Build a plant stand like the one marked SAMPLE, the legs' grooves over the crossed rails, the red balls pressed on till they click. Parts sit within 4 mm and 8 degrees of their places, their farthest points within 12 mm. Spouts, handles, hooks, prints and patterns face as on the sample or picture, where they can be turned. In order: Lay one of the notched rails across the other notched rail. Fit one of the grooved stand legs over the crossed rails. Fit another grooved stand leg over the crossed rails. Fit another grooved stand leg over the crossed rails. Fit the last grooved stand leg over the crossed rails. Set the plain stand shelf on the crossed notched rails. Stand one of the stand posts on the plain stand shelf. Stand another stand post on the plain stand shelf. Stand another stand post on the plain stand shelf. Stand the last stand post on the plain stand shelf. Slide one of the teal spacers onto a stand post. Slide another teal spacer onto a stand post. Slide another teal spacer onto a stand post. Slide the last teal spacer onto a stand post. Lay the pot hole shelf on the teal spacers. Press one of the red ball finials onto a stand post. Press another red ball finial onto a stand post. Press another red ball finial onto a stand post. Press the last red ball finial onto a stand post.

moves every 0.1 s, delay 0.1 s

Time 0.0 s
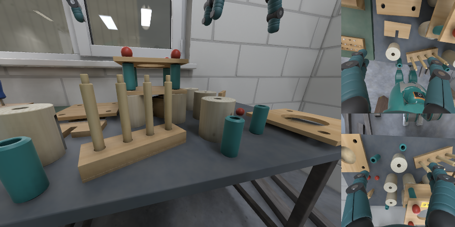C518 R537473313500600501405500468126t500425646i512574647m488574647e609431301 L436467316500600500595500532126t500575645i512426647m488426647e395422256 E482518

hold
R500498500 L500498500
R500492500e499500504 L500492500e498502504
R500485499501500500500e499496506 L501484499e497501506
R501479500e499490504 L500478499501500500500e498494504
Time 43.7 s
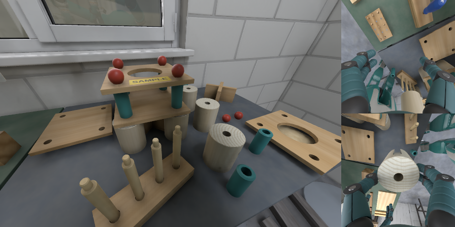C535 R452485276499600499559500419073t500454645i512544646m488545647e510442322 L399501265500600501514499599096t500557646i512444647m488445647e400438190 E454534

R535498547499514500500e550503526
R535500547499514500500e551504522
R536500547498514500500e553503517
R535501547498514500500e552504513
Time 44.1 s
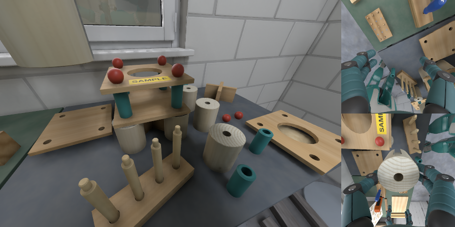C535 R466483296498600497541498409073t500454645i512544646m488545647e532443333 L399500265500600501514499599096t500557646i512444647m488445647e400437190 E454534

R535499547499514500500e550502508
R535501548499514499500e548502505
R535499547499514499500e546500501
R536500547498515499500e544501498
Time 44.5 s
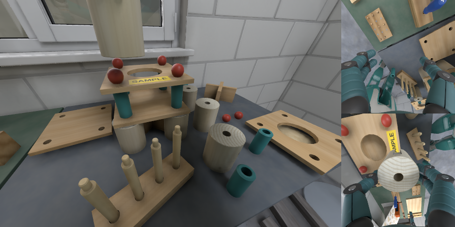C535 R481484317497600495521496402073t500454645i512544646m488545647e554444338 L399500265500600501514499599096t500557646i512444647m488445647e400438190 E454534

R535499547498514500500e540501496
R535500548499514500500e536499494
R535501547499514499500e530499494
R535499548499514499500e526498493
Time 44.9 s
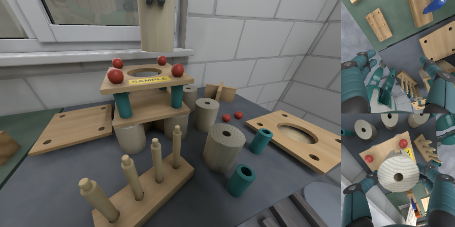C535 R496485338496600493500493400073t500454645i512544646m488545647e571445337 L399501265500600501514500599096t500557646i512444647m488445647e400438190 E454534

R535501547498514499500
R535499547498514500500
R535505546498514499500
R534510545499514499500
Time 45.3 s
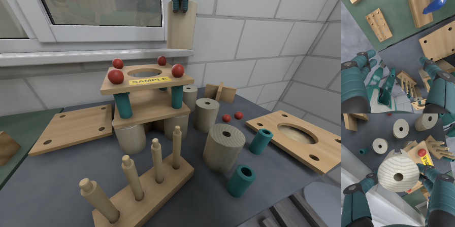C535 R512485359495599490478489403073t500454645i512544646m488545647e581445334 L399501265500600501514499599096t500557646i512444647m488445647e400438190 E454534

R529521540499512499500
R524533533499510499500
R516545522500506499500
R509550512500503500500
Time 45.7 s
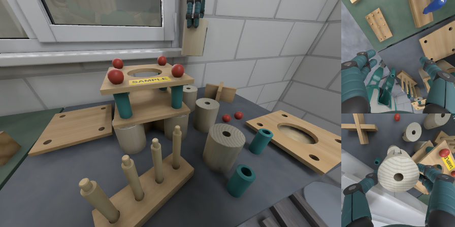C535 R524494376495599489461487409073t500454645i512544646m488545647e583448334 L399501265500600501514499599096t500557646i512444647m488445647e400438190 E454534

R503547505500502500500
R501539501
R499527500
R499517499
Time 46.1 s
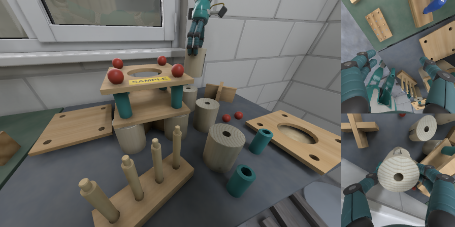C535 R527514380495599488458487410073t500454645i512544646m488545647e585454334 L399501265500600501514499599096t500557646i512444647m488445647e400438190 E454534

R500507500
hold
R500499500
hold
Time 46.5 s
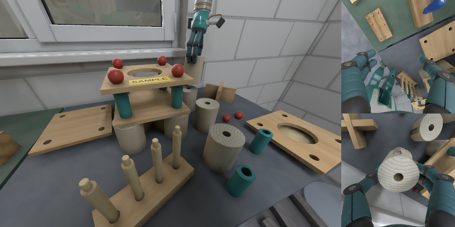C535 R527519380495599489458487410073t500454645i512544646m488545647e585456335 L399501265500600501514499599096t500557646i512444647m488445647e400438190 E454534

hold
B500497500
B499491500
B498484500
B497477500
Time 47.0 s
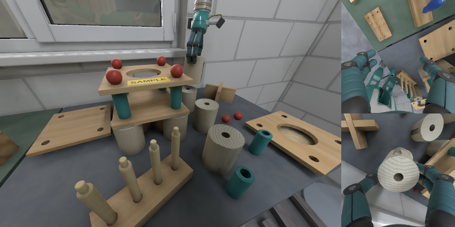C535 R527519380495599489458488410073t500454645i512544646m488545647e585456334 L399501265500600501514499599096t500557646i512444647m488445647e400438190 E454534

B497472500
B497469500
B497467501
B496466501
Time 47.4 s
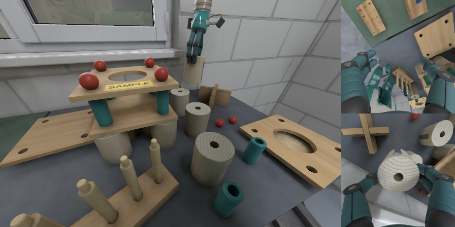C535 R527519380495599489458488410073t500454645i512544646m488545647e583456333 L399501265500600501514499599096t500557646i512444647m488445647e398438189 E454534

B496466500
B496468500
B497470500
B498474500
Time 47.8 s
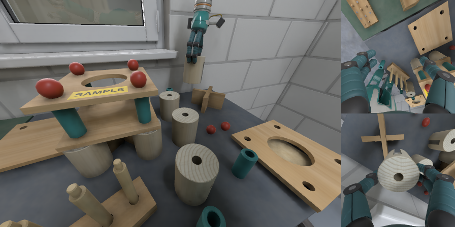C535 R527519380494599489458487410073t500454645i512544646m488545647e583456334 L399501265500600501514500599096t500557646i512444647m488445647e398438189 E454534

B498480500
B498486501
B499493500
hold
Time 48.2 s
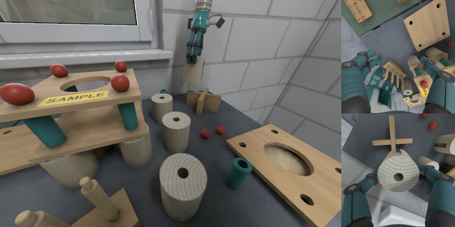C535 R527520380494599489458487410073t500454645i512544646m488545647e584456334 L399501265499600500514500599096t500557646i512444647m488445647e399438190 E454534

hold
hold
hold
hold
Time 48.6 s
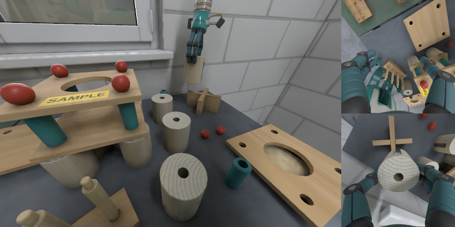C535 R527519380495599489458487410073t500454645i512544646m488545647e585456335 L399501265500600501514499599096t500557646i512444647m488445647e400438190 E454534

hold
hold
R497501502
R494504506
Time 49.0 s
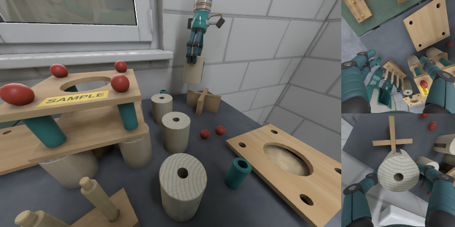C535 R527519380495599489458487410073t500454645i512544646m488545647e585456335 L399501265500600501514499599096t500557646i512444647m488445647e400438190 E454534

R489508510
R485511513
R484513514
R485513514
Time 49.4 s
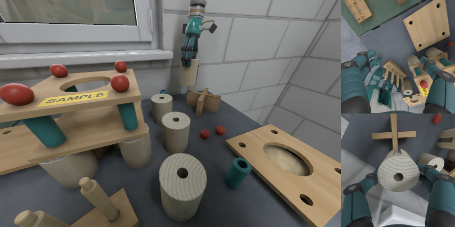C535 R522524384495599488458487410073t500454645i512544646m488545647e579459337 L399501265500600501514499599096t500557646i512444647m488445647e400438190 E454534

R491511509
R496509504
R500505501
R500501500
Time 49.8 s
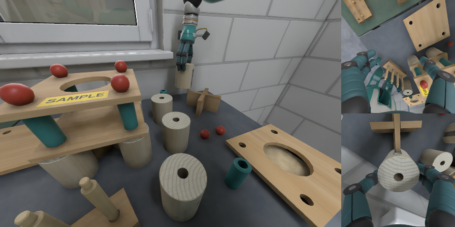C535 R518529388495599489458487410073t500454645i512544646m488545647e572464339 L399501265500600501514499599096t500557646i512444647m488445647e400438190 E454534

hold
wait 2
R499501500
R499503500500501500500
R499504499
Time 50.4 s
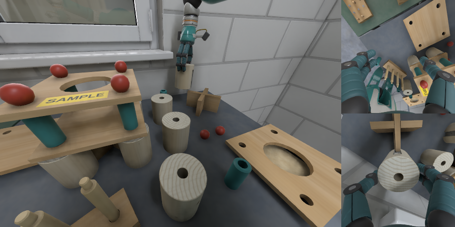C535 R518529388495599489458488410073t500454645i512544646m488545647e571464339 L399501265500600501514499599096t500557646i512444647m488445647e400438190 E454534

R499504499500501501500
R499503499
R500502500
R499501499
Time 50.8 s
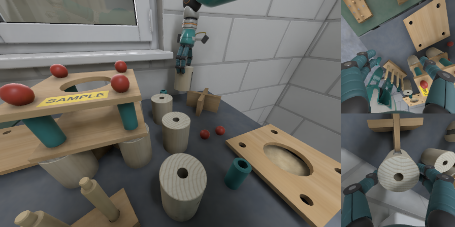C535 R517531387494599489457487411073t500454645i512544646m488545647e572465339 L399501265500600501514499599096t500557646i512444647m488445647e400438190 E454534

R499500498
R499500498
R499500498
R499501497502500498500
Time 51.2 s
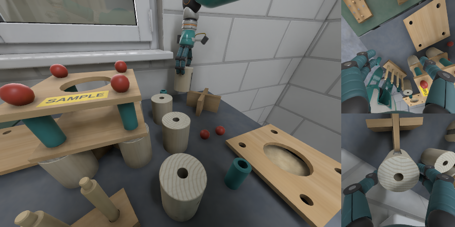C535 R517532387494599489457487411073t500454645i512544646m488545647e572465339 L399501265500600501514499599096t500557646i512444647m488445647e400438190 E454534

R499502496504500497500
R498503495506500497500
R499505496506500497500
R500503498
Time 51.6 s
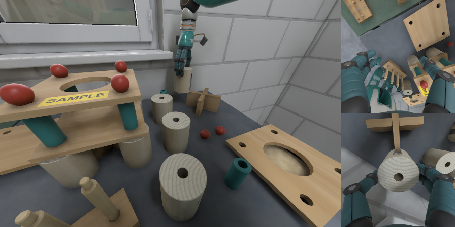C535 R516533385497600494457494410073t500454645i512544646m488545647e573465338 L399501265500600501514499599096t500557646i512444647m488445647e400438190 E454534

R501501499
hold
hold
R500507499501500500500
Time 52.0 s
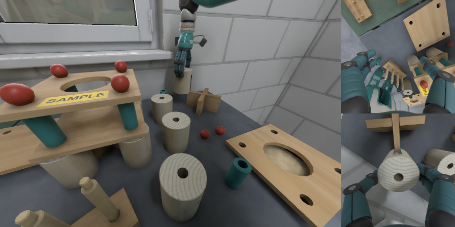C535 R516534385498600497456497410073t500454645i512544646m488545647e574464338 L399501265500600501514499599096t500557646i512444647m488445647e400438190 E454534

R500514499502500499500t500541489i500465493m500465493
R500521499
R501526499
R501529499501500500500e498509500
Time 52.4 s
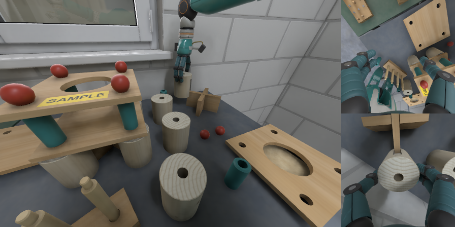C535 R516540384499600499456498410073t500454645i512544646m488545647e574467338 L399501265500600501514499599096t500557646i512444647m488445647e400438190 E454534

R501529500e497509500
R501524500
R502518500
R501509500
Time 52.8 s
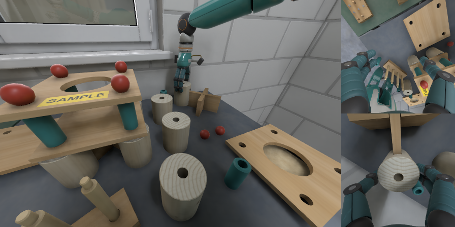C535 R516551384499600499456499410073t500454645i512545646m488545647e572471338 L399501265500600501514499599096t500557646i512444647m488445647e400438190 E454534

hold
hold
hold
hold
hold
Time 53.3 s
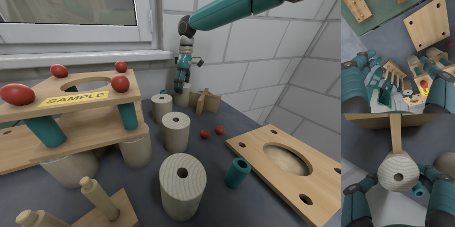C535 R517552384499600499456499410073t500454645i512545646m488545647e572472338 L399501265500600501514499599096t500557646i512444647m488445647e400438191 E454534

hold
hold
R499501499t500532493i500473496m500473496
R499499499t500511500i500491500m500491500
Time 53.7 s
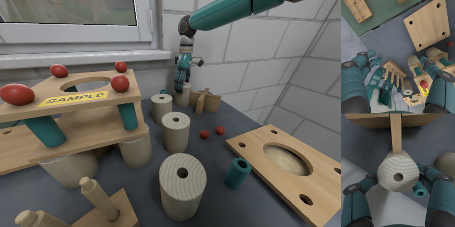C535 R517552385499600500456499410073t500454645i512544646m488545647e572472338 L399501265500600501514499599096t500557646i512444647m488445647e400438190 E454534

R499499499t500499500i500501500m500501500
Rt500498500i500502500m500502500
R499499500t500498500i500504500m500504500
R499498500t500498500i500504500m500504500
R499493500t500492500i500509500m500508500
R500487500t500492500i500507500
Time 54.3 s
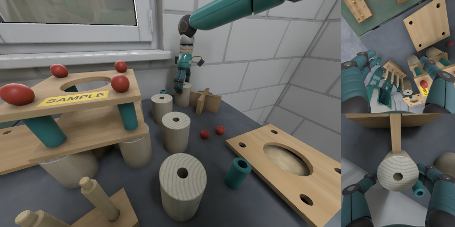C535 R517551384499600499456499410081t500450645i512548647m488548647e573471338 L399501265500600501514499599096t500557646i512444647m488445647e400438190 E454534

R500478500t500495500
R500473500t500499500
R499477499500503500500t500501500
R498486498500506500500
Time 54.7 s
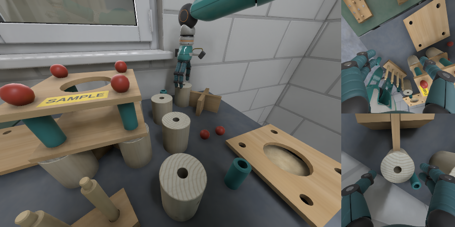C535 R517543384499600500457499410094t500443646i512554647m488554647e574467338 L399501265500600501514499599096t500557646i512444647m488445647e400438190 E454534

R496492496500512500500
R494497493500519499500
R491499490499527499500
R488500487499533500500
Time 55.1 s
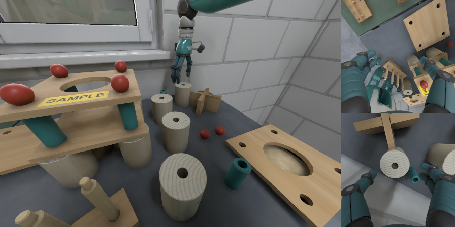C535 R515538383499600500441500419094t500444645i512555647m488555647e575466338 L399501265500600501514499599096t500557646i512444647m488445647e400438190 E454534

R487499486500536500500e497496501
R487499485500538500500
R487498486500538500500
R486499486499539500500
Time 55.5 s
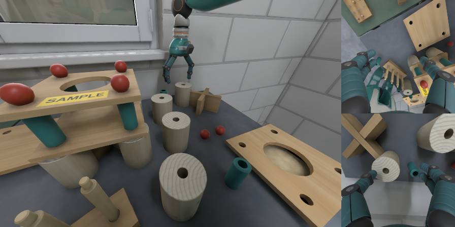C535 R510538377499600500409500459094t500444645i512555647m488555647e573465338 L399501265500600501514499599096t500557646i512444647m488445647e400438190 E454534

R486499486499539500500
R487498485500539500500
R487498485500539500500
R486499485499538500500e492498501
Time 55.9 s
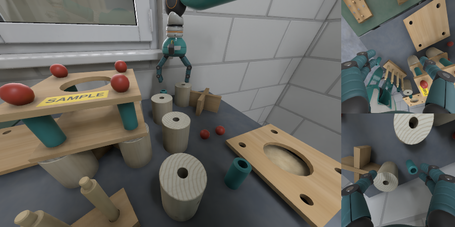C535 R504537370499600500401499516094t500444645i512555647m488555647e572465339 L399501265500600501514499599096t500557646i512444647m488445647e400438190 E454534

R486499486499538500500
R487498486500539500500
R487499485500539499500
R486498486500538500500
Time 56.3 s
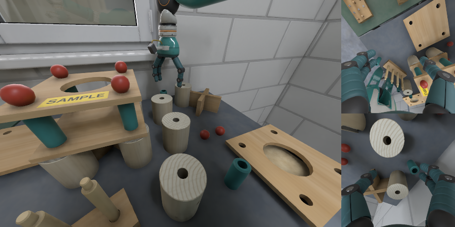C535 R498537364500600500426500567094t500444645i512555647m488555647e569465339 L399501265500600501514499599096t500557646i512444647m488445647e400438190 E454534

R487499486500539500500
R487499486499539500500
R487499486499538500500e490499501
R488499486500537500500
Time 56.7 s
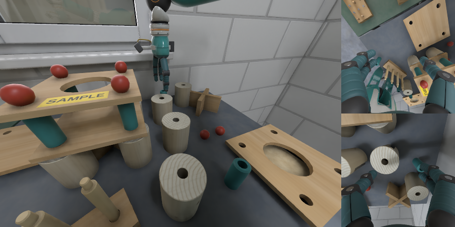C535 R492536358500600500475500597094t500444645i512555647m488555647e565466340 L399501265500600501514499599096t500557646i512444647m488445647e400438190 E454534

R489498487500532500500
R491499490500526500500
R493499494500519500500
R496500496500513500500
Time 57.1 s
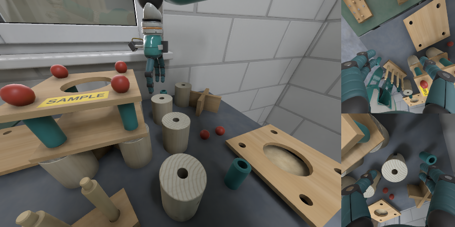C535 R488536352500600500522500598094t500444645i512555647m488555647e561466340 L399501265500600501514499599096t500557646i512444647m488445647e400438190 E454534

R498500498500506500500
hold
hold
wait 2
R504503498500497500500
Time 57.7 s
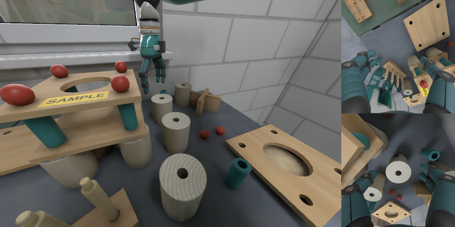C535 R487535351500600500533500594094t500444645i512555647m488555647e561467340 L399501265500600501514499599096t500557646i512444647m488445647e400438190 E454534

R509508496500494500500
R515515494500491500500
R517520493500489500500
R512525495500492500500
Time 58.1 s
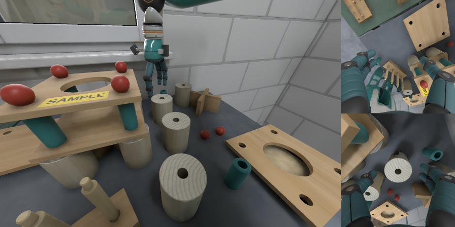C535 R490539350500600500525500597094t500444645i512555647m488555647e564467340 L399501265500600501514499599096t500557646i512444647m488445647e400438190 E454534

R504527499t500504500i500496500m500496500
R501523500500499499500t500512500i500488500m500488500
R500516500i500488500
R499508500t500509500i500489500m500489500
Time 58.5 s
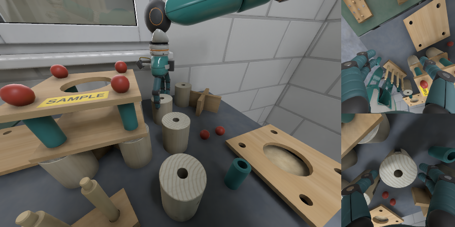C535 R493549348500600500518500598085t500448646i512551647m488551647e566472339 L399501265500600501514499599096t500557646i512444647m488445647e400438190 E454534

R500503500t500501500i500495500m500496500
Rt500518499i500484499m500483499
Rt500535494i500472496m500472496
R500501499t500540490i500468494m500468494
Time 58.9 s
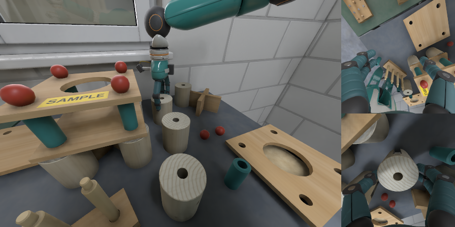C535 R493551349500600500518499598076t500452646i512545647m488545647e565473339 L399501265500600501514499599096t500557646i512444647m488445647e400438190 E454534

R500500499t500541489i500464492m500464492
R500494499t500543488e501493501
R500486500
R499472501
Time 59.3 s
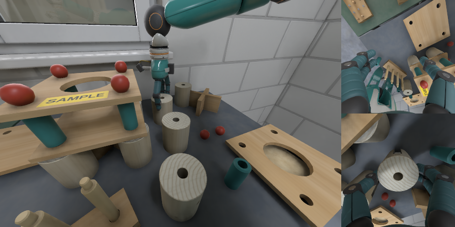C535 R493550348501600500518500598073t500454645i512544646m488544647e565472339 L399501265500600501514500599096t500557646i512444647m488445647e400438190 E454534

R499461500
R501456500
R505457501500498500500
R516468504500493501500
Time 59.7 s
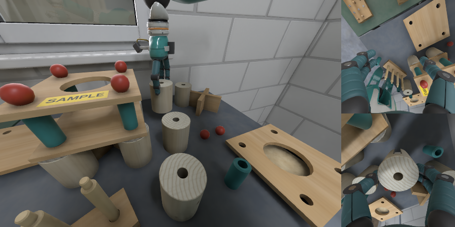C535 R494534348500600500518499598073t500454645i512544646m488544647e567465339 L399501265500600501514499599096t500557646i512444647m488445647e400438190 E454534

R527480507500487501500
R542490511501481501500
R551494514502476502500
R556497516502474502500
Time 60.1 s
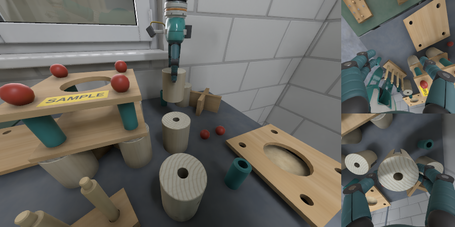C535 R508526352498600502495498600073t500454645i512544647m488544647e579458337 L399501265500600501514499599096t500557646i512444647m488445647e400438190 E454534

R557497517501473501500
R555496523502471501500
R550496531503471501500
R543496540503471501500
